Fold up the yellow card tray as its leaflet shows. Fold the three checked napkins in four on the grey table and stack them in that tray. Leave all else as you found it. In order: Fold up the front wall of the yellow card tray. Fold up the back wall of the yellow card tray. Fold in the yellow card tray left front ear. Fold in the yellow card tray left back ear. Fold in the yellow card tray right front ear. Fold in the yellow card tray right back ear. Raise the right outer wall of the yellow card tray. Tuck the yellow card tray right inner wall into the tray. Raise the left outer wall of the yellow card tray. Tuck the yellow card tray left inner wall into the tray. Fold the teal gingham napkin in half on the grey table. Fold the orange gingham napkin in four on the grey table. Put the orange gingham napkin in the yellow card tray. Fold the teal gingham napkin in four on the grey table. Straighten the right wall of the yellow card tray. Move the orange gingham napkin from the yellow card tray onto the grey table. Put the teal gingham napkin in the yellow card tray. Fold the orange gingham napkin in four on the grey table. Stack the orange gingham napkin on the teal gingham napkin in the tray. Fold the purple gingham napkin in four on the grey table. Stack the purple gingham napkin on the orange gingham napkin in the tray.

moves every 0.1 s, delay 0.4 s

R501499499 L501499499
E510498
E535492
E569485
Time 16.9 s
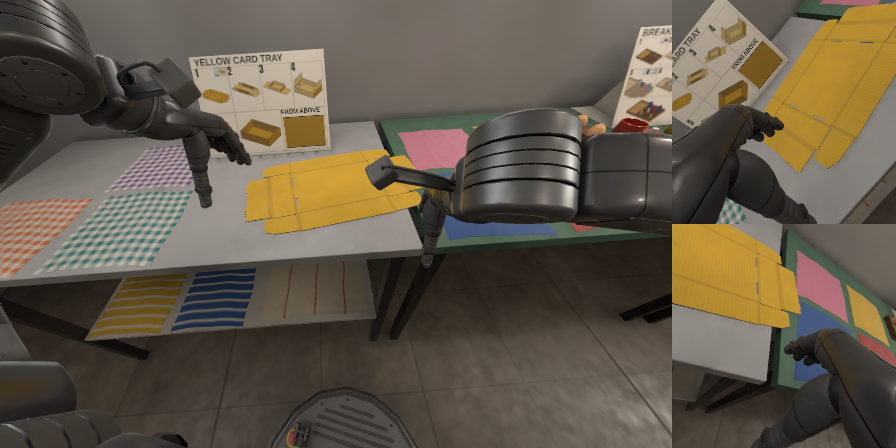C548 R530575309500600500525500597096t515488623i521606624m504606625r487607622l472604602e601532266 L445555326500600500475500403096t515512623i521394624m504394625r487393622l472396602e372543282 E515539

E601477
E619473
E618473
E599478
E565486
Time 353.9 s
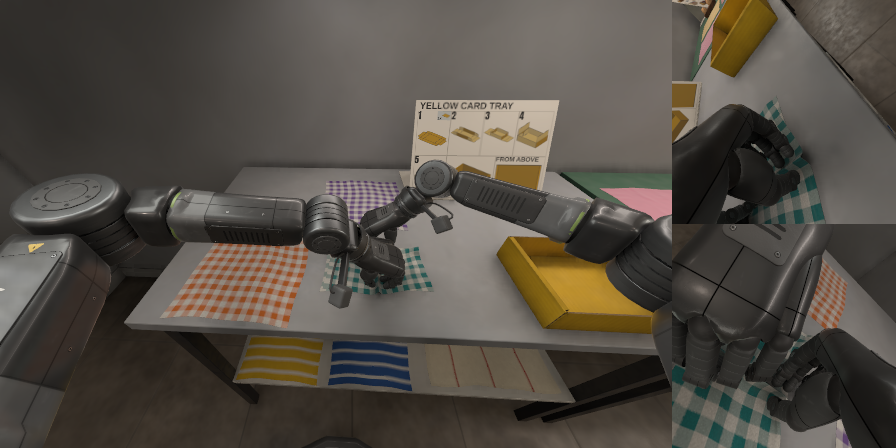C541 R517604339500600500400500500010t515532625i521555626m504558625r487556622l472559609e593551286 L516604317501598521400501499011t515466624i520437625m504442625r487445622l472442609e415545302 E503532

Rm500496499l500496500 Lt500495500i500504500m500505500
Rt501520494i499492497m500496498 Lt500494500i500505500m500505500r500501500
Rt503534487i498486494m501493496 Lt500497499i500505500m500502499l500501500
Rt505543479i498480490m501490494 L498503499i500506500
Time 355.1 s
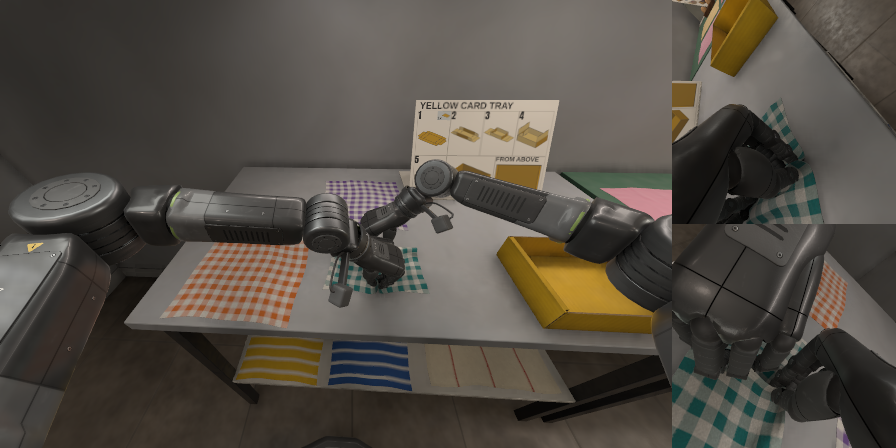C541 R517604339500600500400500500000t515541624i522551626m504552625r487547622l472549609e593551286 L516604318500598521400500499000t515462625i521447626m503450626r487453621l472451609e415545302 E503532

hold
R500503500
L499503498
R500502500
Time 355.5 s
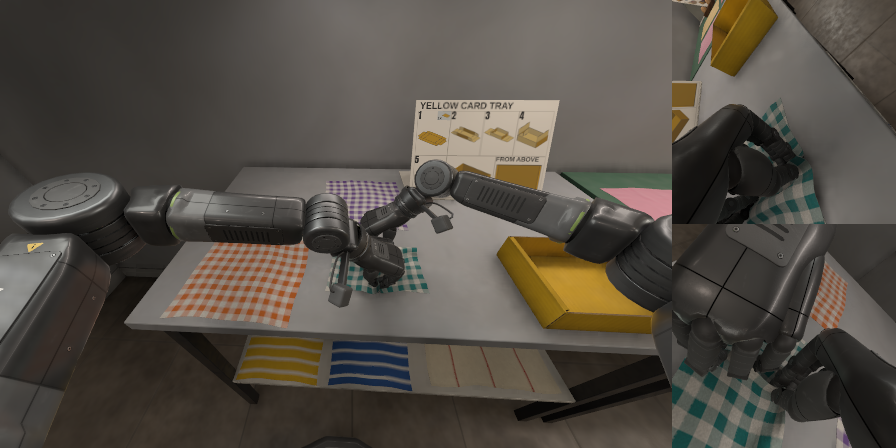C541 R517604339500600500400500500000t515541624i522551626m504552625r487547622l472549609e593551286 L516604318500598521400500499000t516460625i521446626m508449627r487453622l472451609e415545302 E503532

L499504498
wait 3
R500497500 L499499498
R500491500 L499493498499501500500
R500483500 L499485498
R500476499 L499477498
R500472499 L499472497
R500470499 L500471498
R500470500e496484501 L500471499
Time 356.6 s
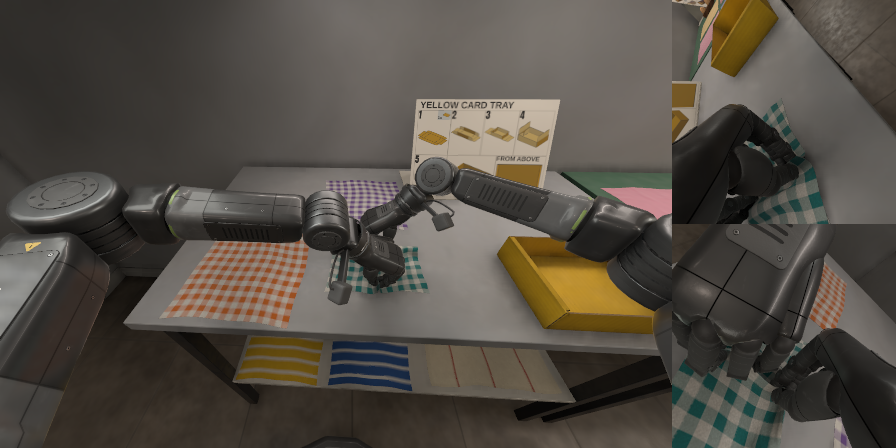C541 R517602338500600500400500500000t514542624i522551626m504552625r487547622l472549609e593551285 L516602317500598521400500500000t516460625i521446626m508449627r487453622l472451609e415545301 E503532

R500470500 L500471500
R499469500 L499471499e501485497
R499470499 L499471499e502485497
R499471499 L499472499e502486497
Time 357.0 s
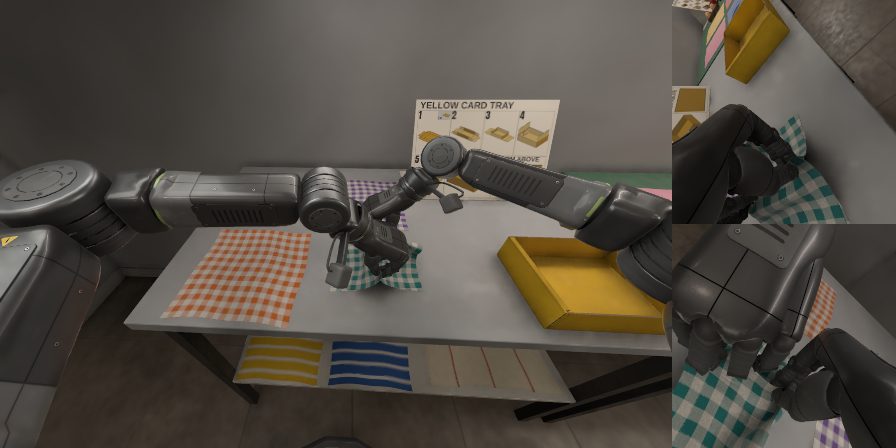C541 R517592338500600500400500500000t514542624i522551626m504552625r487547622l472549609e593547285 L516592317500598521400500500000t516460625i521446626m508449627r487453622l472451609e414540300 E503532

R500473499 L500474499
R499478499 L500479499
R499484499 L500485499
L499492499
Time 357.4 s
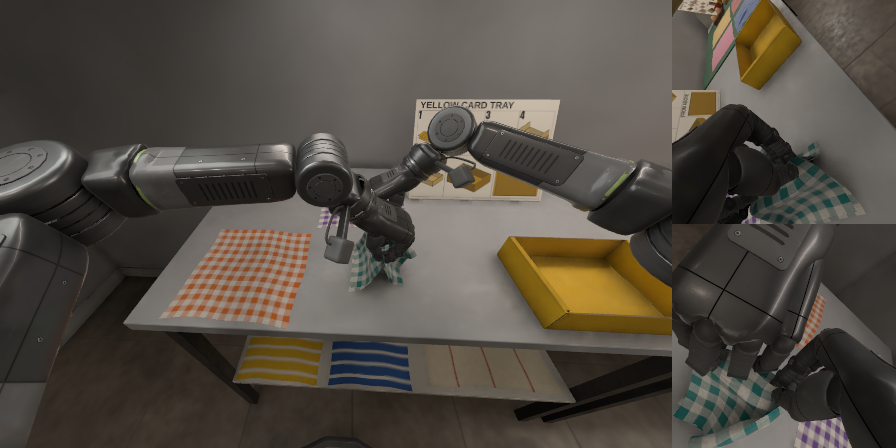C541 R517580338500600500400500500000t514542624i522551626m504552625r487547622l472549609e592541285 L516580317500598520400500500000t516460625i521446626m508449627r487453622l472451609e415535299 E503532

R500496499
hold
hold
hold
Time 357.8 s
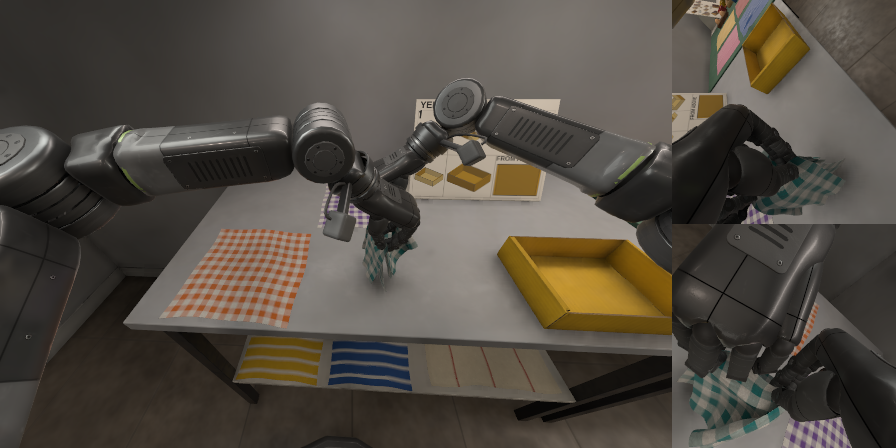C541 R517572338500600500400500500000t514542624i522551626m504552625r487547622l472549609e591537285 L516573317500598520400500500000t516460625i521446626m508449627r487453622l472451609e415531298 E503532

hold
hold
hold
hold
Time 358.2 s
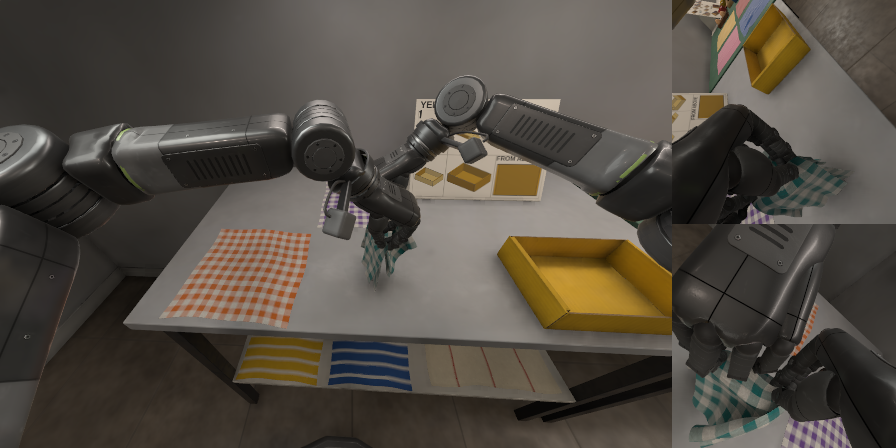C541 R517572338500600500400500500000t514542624i522551626m504552625r487547622l472549609e591537285 L516572317500598520400500500000t516460625i521446626m508449627r487453622l472451609e415531298 E503532

hold
hold
hold
hold
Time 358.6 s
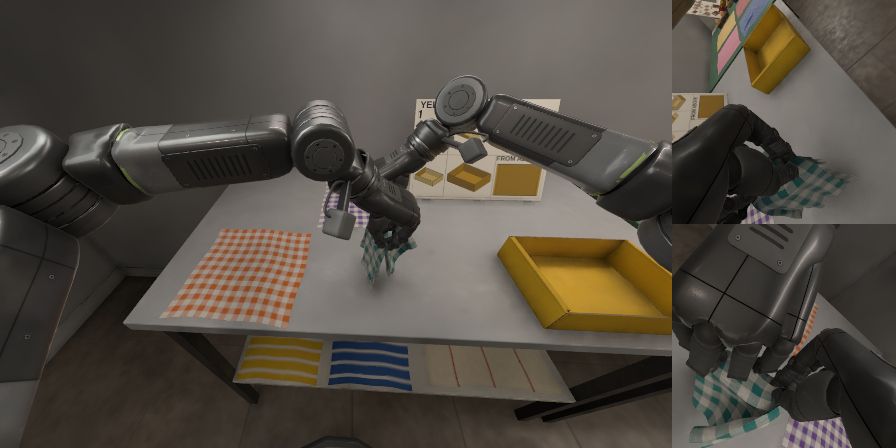C541 R517572338500600500400500500000t514542624i522551626m504552625r487547622l472549609e591537285 L516573317500598520400500500000t516460625i521446626m508449627r487453622l472451609e415531298 E503532

hold
hold
hold
hold
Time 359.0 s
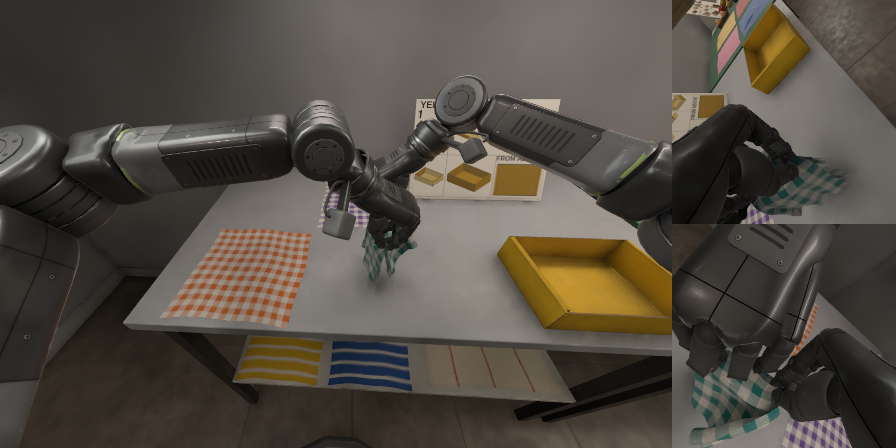C541 R517572338500600500400500500000t514542624i522551626m504552625r487547622l472549609e591537285 L516573317500598520400500500000t516460625i521446626m508449627r487453622l472451609e415531298 E503532

hold
hold
hold
hold
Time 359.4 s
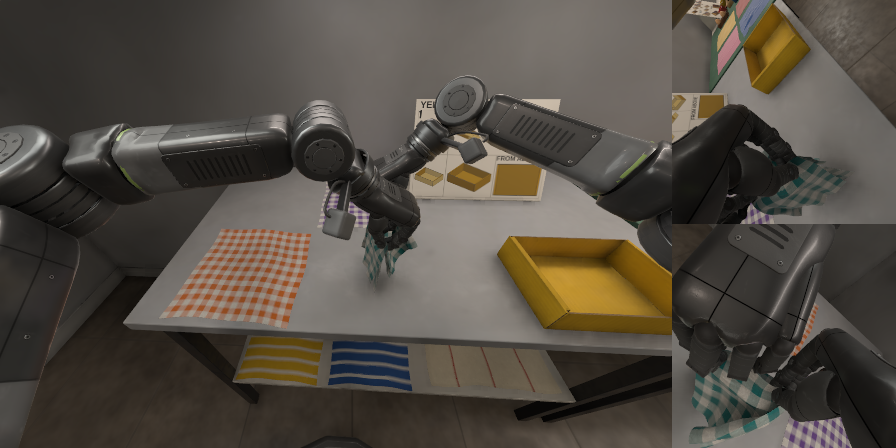C541 R517572338500600500400500500000t514542624i522551626m504552625r487547622l472549609e591537285 L516573317500598520400500500000t516460625i521446626m508449627r487453622l472451609e415531298 E503532

R503498499 L503498499
R507498499 L507498499
R511498499 L511497499
R510498498 L510498498
R499500499 L499501499
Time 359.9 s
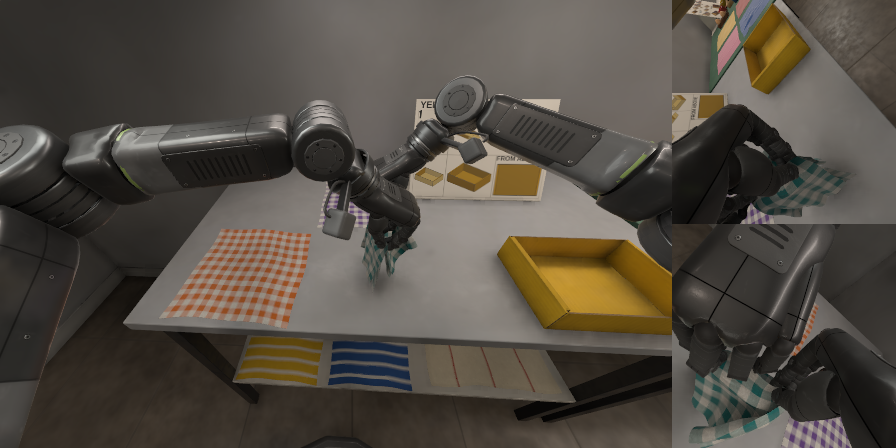C541 R517572338500600500400500500000t514542624i522551626m504552625r487547622l472549609e591537285 L516573317500598520400500500000t516460625i521446626m508449627r487453622l472451609e415531298 E503532

R487503499e491499506 L487504499
R479506500e487498508 L479506500500500500500
R477507500500500499500 L477507500
R480509500 L479509500
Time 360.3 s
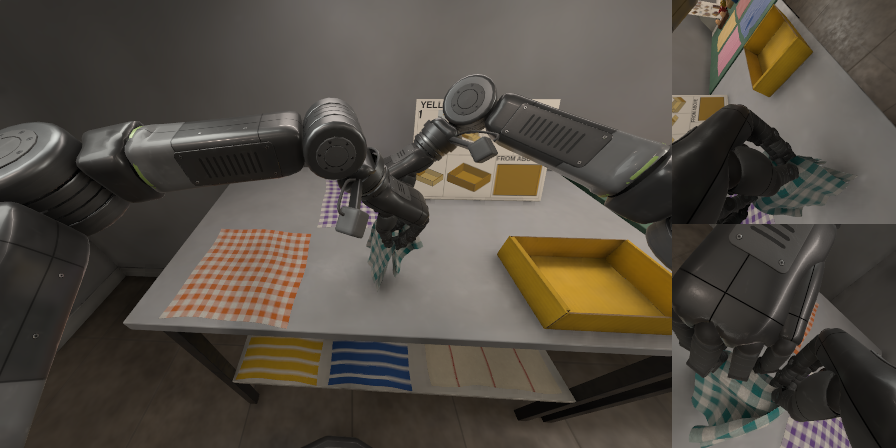C541 R520572338500600500400500500000t514542624i522551626m504552625r487547622l472549609e593537283 L519572317500598520400500500000t516460625i521446626m508449627r487453622l472451609e419530299 E503532

R481511500 L481510500
R482511500 L482511500
R482511499 L482511500e484507495
R483512499 L482513499e483506494
